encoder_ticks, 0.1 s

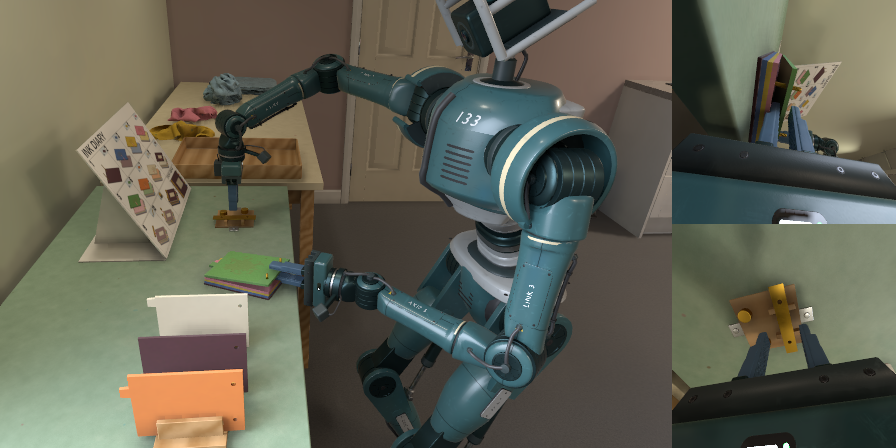R joints 102 59 -122 84 -81 68 -150, 492 -402 63, 1 0 -100, 15 99 0, 40. L joints 3 10 -54 99 -74 -21 -8, 430 -89 37, 84 -55 -1, 1 0 100, 13. Torso joints 397. Base. Camera 572 801 604, -26 -86 -45, -96 26 5
3207,2723,655,3006,1122,2823,340,40,2082,2162,1438,3174,1211,1807,1952,13,397,0,0,2048

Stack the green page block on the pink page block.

3208,2724,655,3007,1122,2824,341,40,2074,2170,1438,3185,1206,1807,1955,13,397,0,0,2048
